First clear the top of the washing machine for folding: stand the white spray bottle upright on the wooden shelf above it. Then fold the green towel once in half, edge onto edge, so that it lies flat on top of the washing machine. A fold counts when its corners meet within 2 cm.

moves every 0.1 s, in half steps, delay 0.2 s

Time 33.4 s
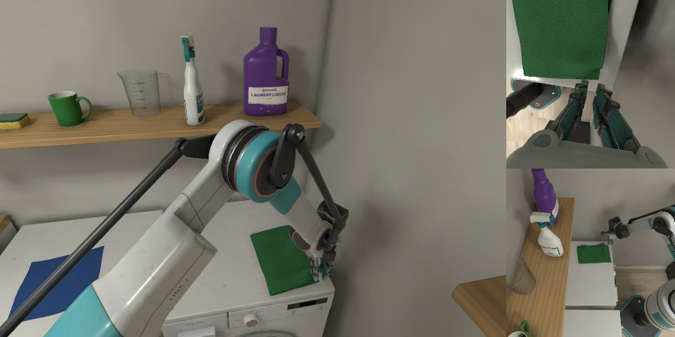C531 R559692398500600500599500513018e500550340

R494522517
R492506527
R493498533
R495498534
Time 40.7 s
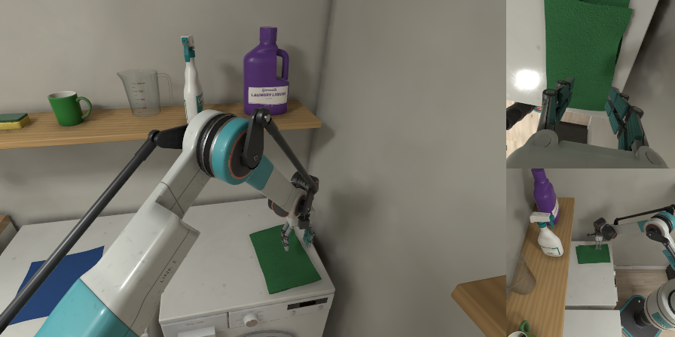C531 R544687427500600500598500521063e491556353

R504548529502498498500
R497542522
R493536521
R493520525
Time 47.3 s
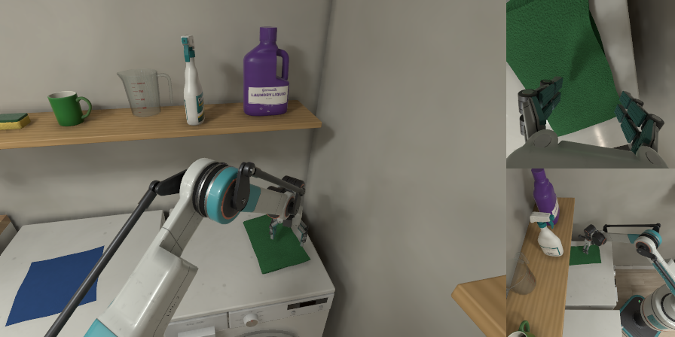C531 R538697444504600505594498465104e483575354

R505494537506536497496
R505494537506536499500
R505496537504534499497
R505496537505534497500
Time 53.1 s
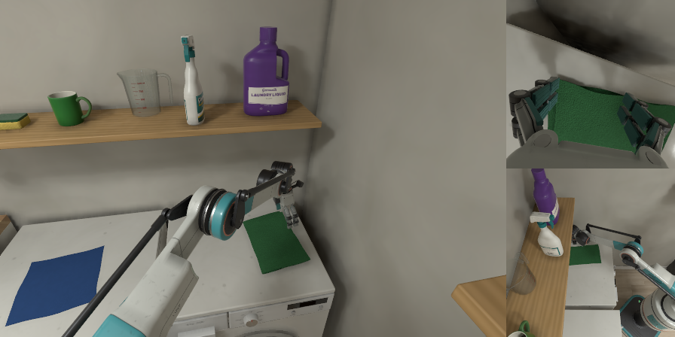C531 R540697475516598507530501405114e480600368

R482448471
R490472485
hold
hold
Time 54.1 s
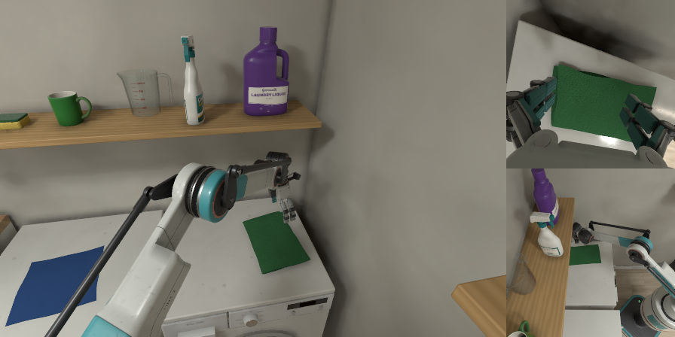C531 R535684469516598507530501405120e476582362

R501496496
hold
hold
R500502516501494492485
R497508536502488482462
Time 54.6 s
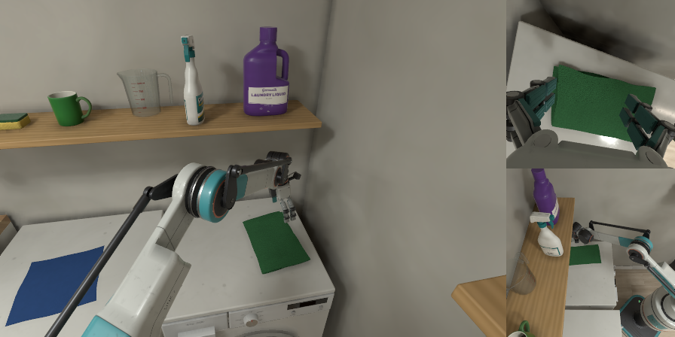C531 R535684469516598507530501405120e476582362

R493514554503482476500
R494514560502480472460
R494516562502478472461
R494516558504478472473
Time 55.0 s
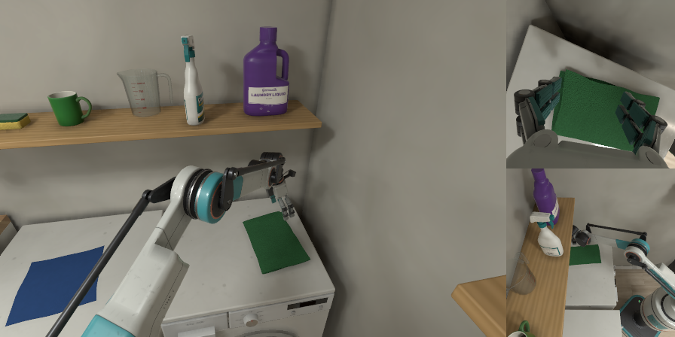C531 R535686478528595510540498408084e472589367

R496520546503484478500
R498526532502490484500
R498536518501494492497
R497538506
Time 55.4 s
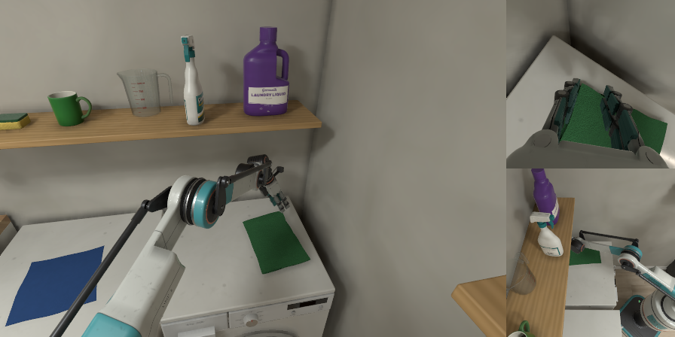C531 R533691489543589515551490414049e469599372

R500522500
R500506498
hold
hold
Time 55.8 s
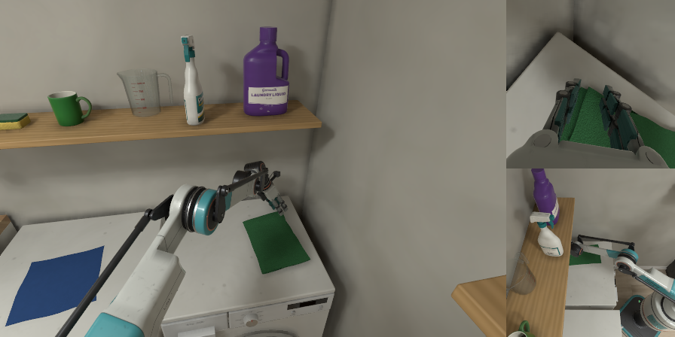C531 R533698492545588516552489415046e469603373

R501504496
R503512494
R503516492
R503514492
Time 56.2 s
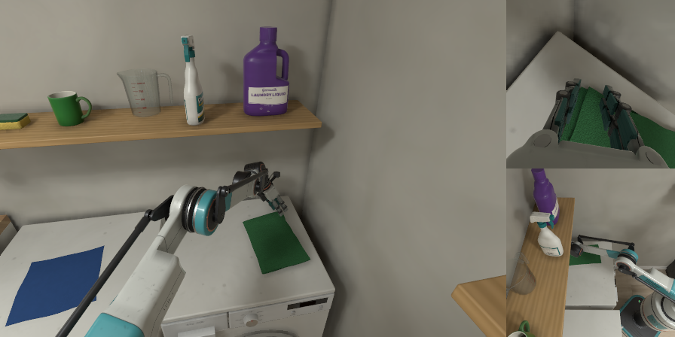C531 R533700491545588517552490415046e469604373

R501506494
hold
hold
hold
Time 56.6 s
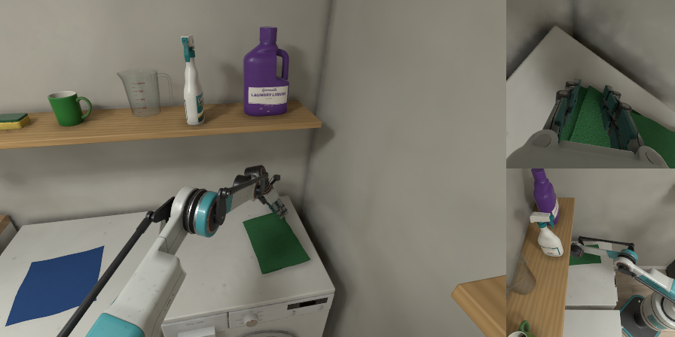C531 R533702491545588517552490415046e469604373

R500500498498500498496
R500500500496500497492
R498500502
R497500504498500498492
R497500504496500497500
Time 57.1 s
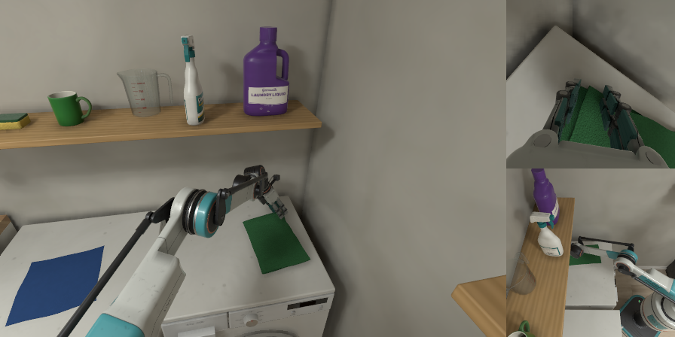C531 R533702491545588516552488415038e469606374

R498500502496500497500
R498500500
hold
hold
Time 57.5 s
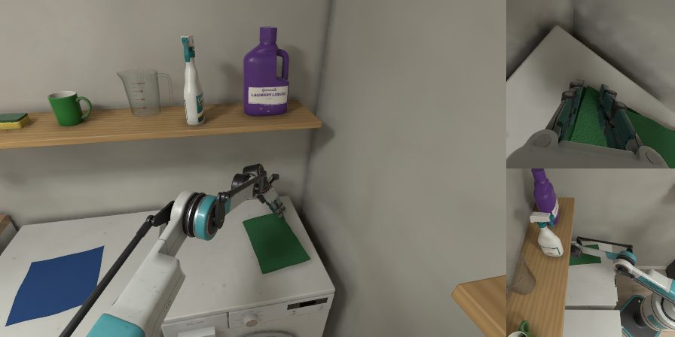C531 R533702492546587514552486416034e468608374

R498482500
R498464500500500500505
R500456488500502502500
R500456472499504506521
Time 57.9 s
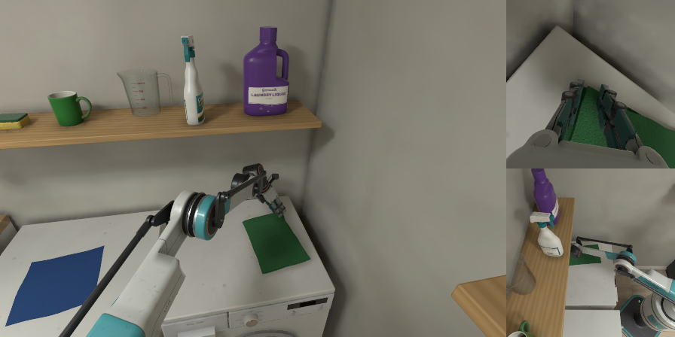C531 R532701492547587514552486416034e468608374

R501456448500508512500
R504456426499512520524
R506458408499514522500
R507458404499514524526
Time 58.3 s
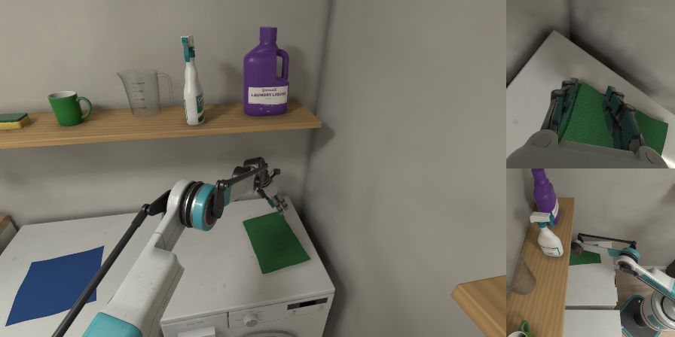C531 R532691484541590512549489413059e470590369

R505458402497514524500
R507458402497512522527
R507462402497512520500
R509464406498512518518
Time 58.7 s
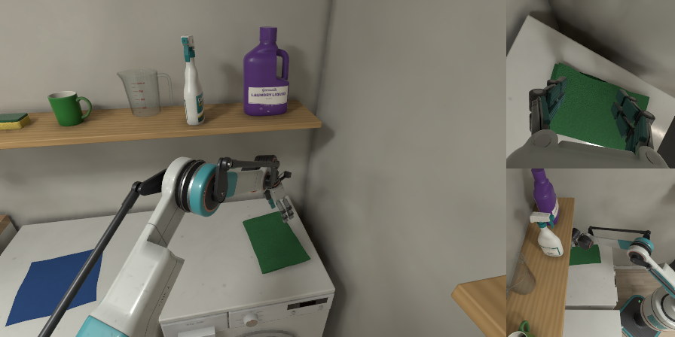C531 R533684466528596508542495409093e472576360

R507472422498510516500
R504478444498506512500
R502488470
R501494490500502502500
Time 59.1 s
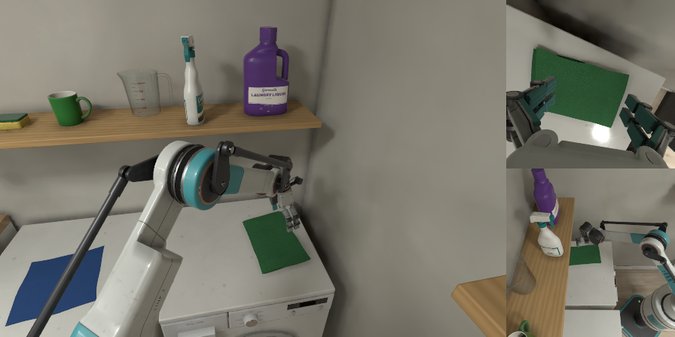C531 R535677447516599506535500406120e475562349

hold
hold
hold
hold
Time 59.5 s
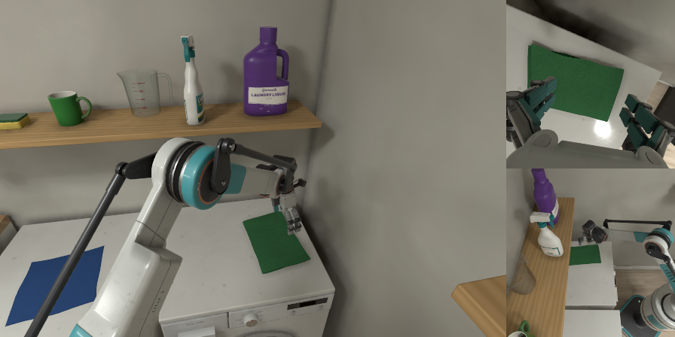C531 R535675444513599505533500406120e475560347

hold
hold
hold
hold
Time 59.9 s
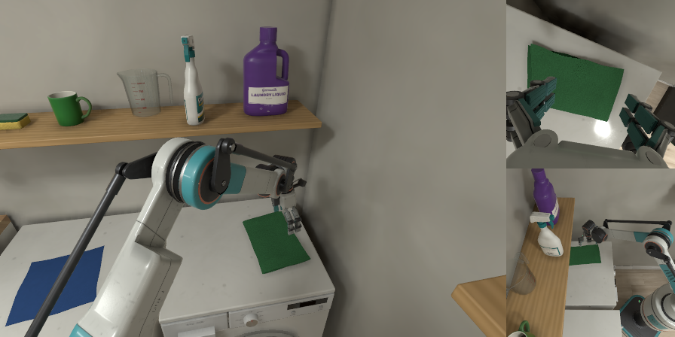C531 R535675444513599505533500406120e475560347

hold
hold
hold
hold
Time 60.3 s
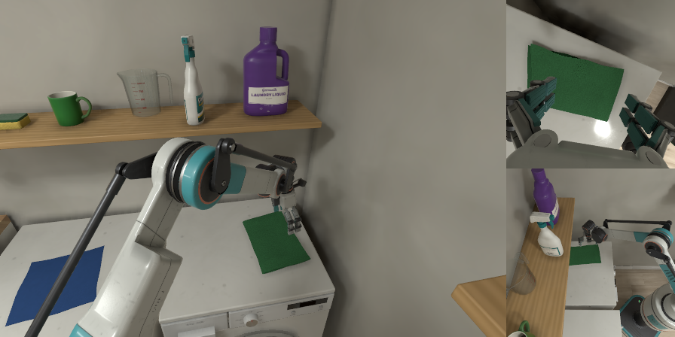C531 R535675444513599505533500406120e475560347

done
